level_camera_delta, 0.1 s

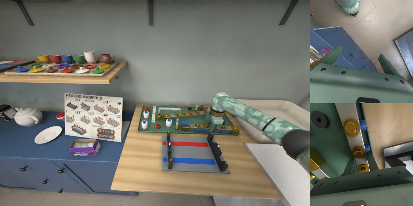R 339 508 437, 2 100 -1, -9 -1 -100, 32. L -477 308 11, -1 100 0, -80 0 -59, 110. Base. Head -6 36. Camera 1430, 0 58 81, 100 0 0

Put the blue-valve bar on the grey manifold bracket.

R498468497500501500493 L500500499 B500500500
